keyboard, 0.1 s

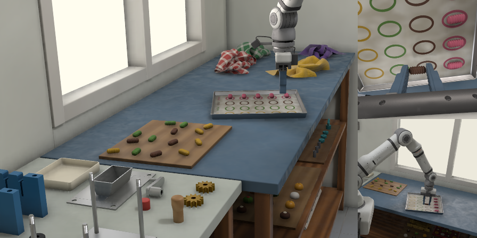R 313 434 1744, -1 100 -1, 15 1 99, 32. Base. Camera 490, -1 29 96, 100 5 0

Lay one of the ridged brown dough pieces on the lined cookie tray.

> d5 f6 w5 q1 x1
